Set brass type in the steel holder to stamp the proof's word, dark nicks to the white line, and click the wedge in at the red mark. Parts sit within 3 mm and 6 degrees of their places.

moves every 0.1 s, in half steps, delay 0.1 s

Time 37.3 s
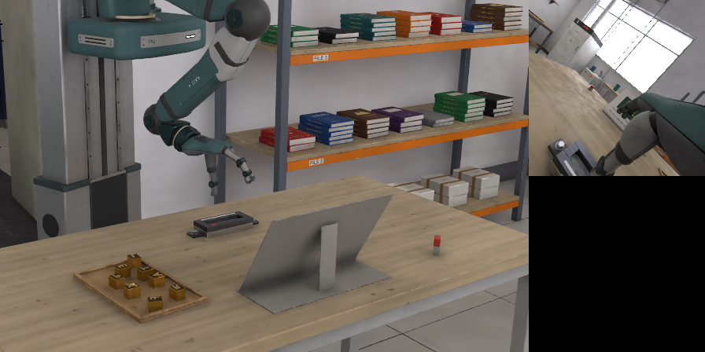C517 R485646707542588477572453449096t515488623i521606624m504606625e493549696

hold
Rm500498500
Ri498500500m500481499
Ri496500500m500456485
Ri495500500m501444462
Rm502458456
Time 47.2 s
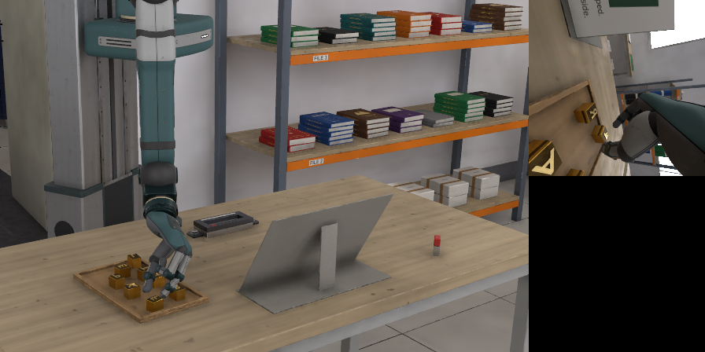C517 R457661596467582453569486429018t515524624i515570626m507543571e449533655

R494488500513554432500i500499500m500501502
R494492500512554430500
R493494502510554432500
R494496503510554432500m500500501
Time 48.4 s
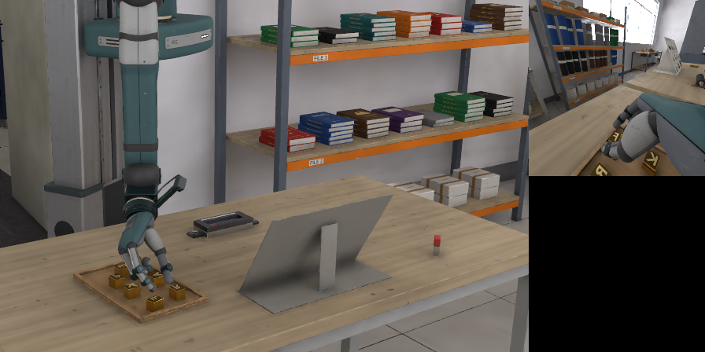C517 R458659598554575462444498417018t515524624i515570626m507543574e442535654

R500500500500500500500
hold
R499500499
R493502490503500503500
R487508485503498506500
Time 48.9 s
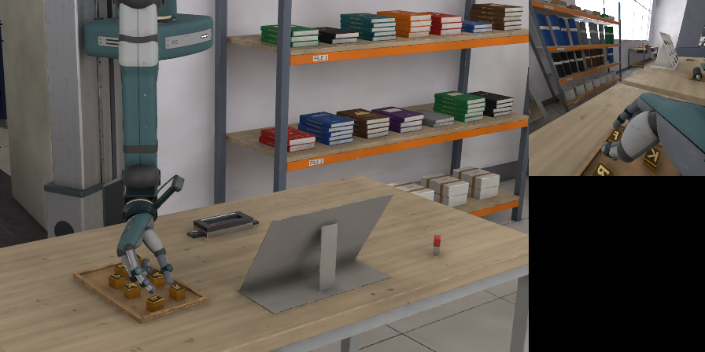C517 R458659598555574461442500419018t515524624i515570626m507543574e442535654

R488514486503498506500
R494520492
R497522497
R499520499
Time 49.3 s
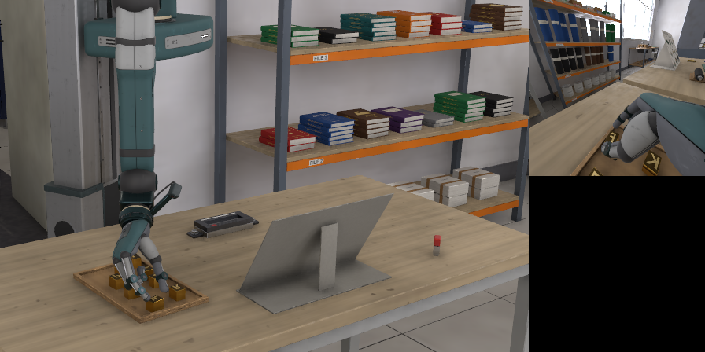C517 R456663595553576463442500418018t515524624i515570626m507543574e441537654

R500512500
hold
R499500501
hold
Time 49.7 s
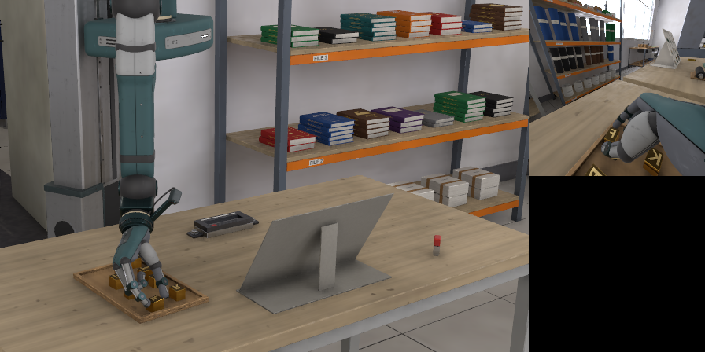C517 R456665595553576463442500418018t515524624i515570626m507543574e441540654

Rt500505500i500494500
hold
Rt500505500i500494500
Rt500502500i500499500
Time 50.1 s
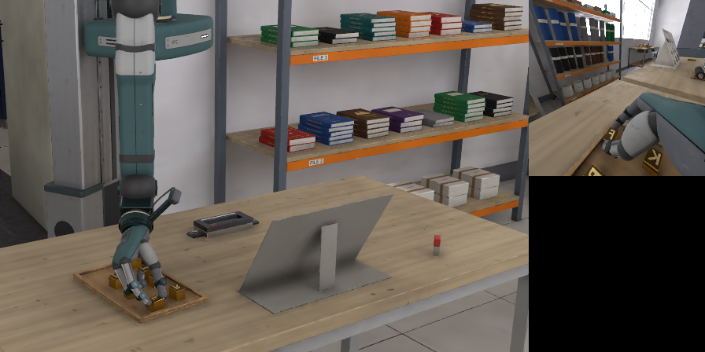C517 R455665595553576462442500418012t515527625i515566626m507543574e441540654

Rt501504499i501495499m500500499
Ri501494498m500500497
R501500499501498501500t501505499i501493498
R503500497507490513500m500500497
R501498496516480524500m500500497
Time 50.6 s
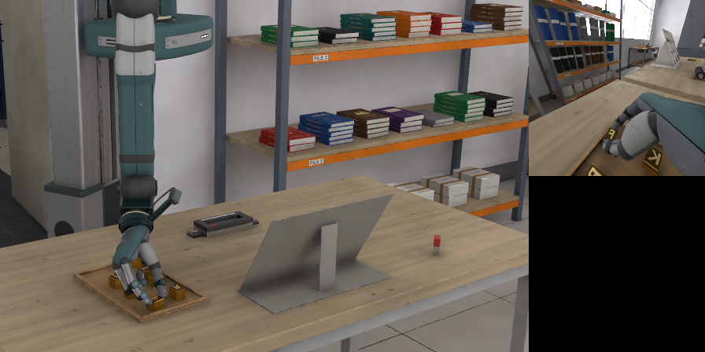C517 R456665595553577463443500418011t515527624i515564625m507543572e441540654

R503498494520468536500
R507496493522458543500
R508496494519450546500t499506499m500501498
R508498494515448545500
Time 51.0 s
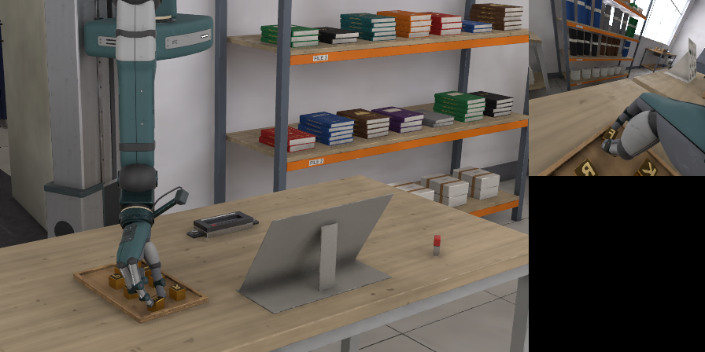C517 R456665595538591483461499408011t516527625i515564625m507543569e442534654

R506498497509454537500
R504496499505464527500
R504482501502478516500
R504466507
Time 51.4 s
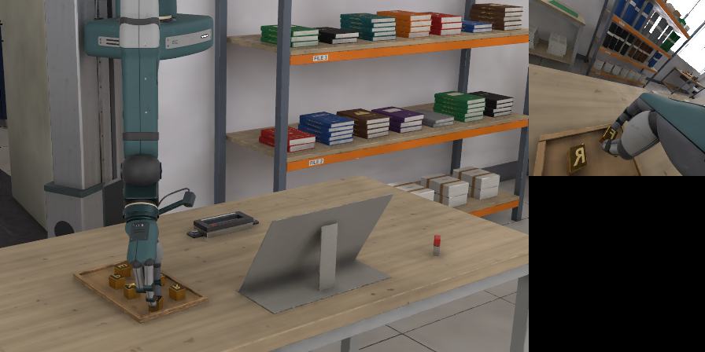C517 R456665595514599499493500400012t515527625i515564625m507544567e443530654

R510452535500498500500
R520446569500496497500
R527452599500494497500
R532466614500494497500
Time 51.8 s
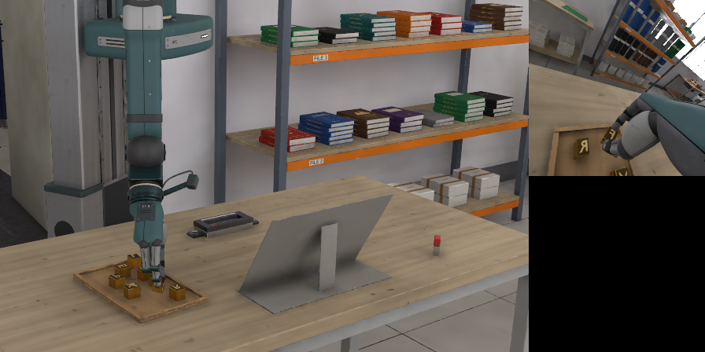C517 R458656602512599499498499400012t515527625i515564625m507544567e445519655

R536478621501492496500
R537484622501492496500
R539488627501490496500
R539490627501488496500
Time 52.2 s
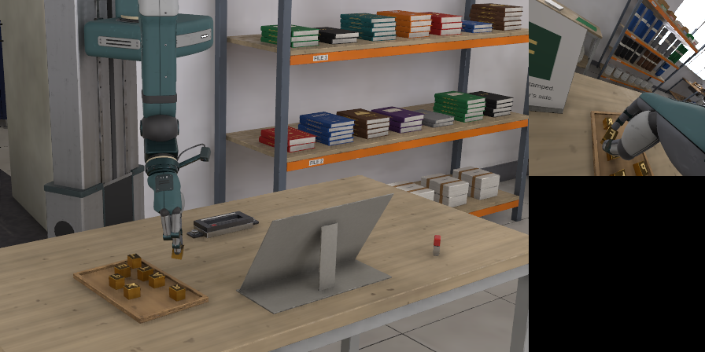C517 R464650626514599500504499400012t515527625i515564625m507544567e451511658

R537496625503484497500
R537498625503482497500
R539500624501480496500
R539502624501478496500
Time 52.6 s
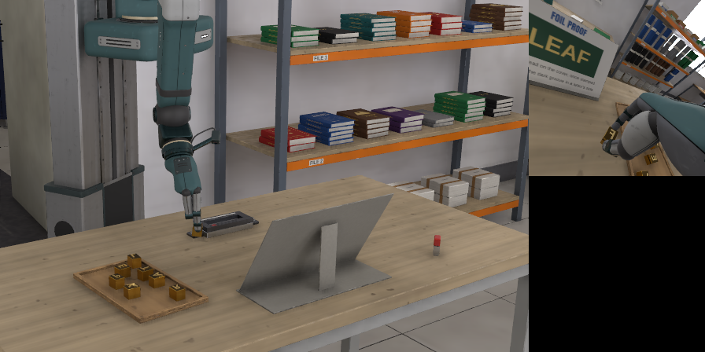C517 R471649653516599502514500401012t515527625i515564625m507544567e462511661

R539506627501476496500
R540506625501472496500
R539508624501468496500
R537512622503464497500
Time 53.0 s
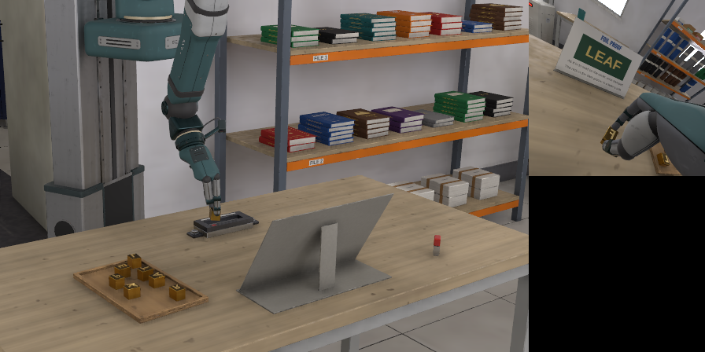C517 R479649678518598505532499405012t515527625i515564625m507544567e478520667

R537516617503460497500
R534520608503462497500
R525524580503470497500
R516524552501480499500
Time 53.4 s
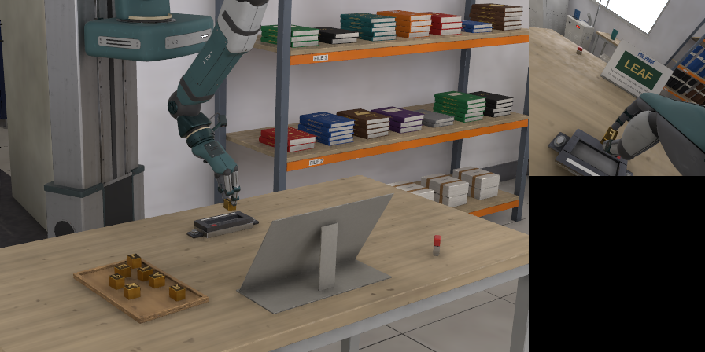C517 R485652702517598511556500417012t515527625i515564625m507544567e498531683

R509514525501490499500
R504504510t501506498i500496499
hold
hold
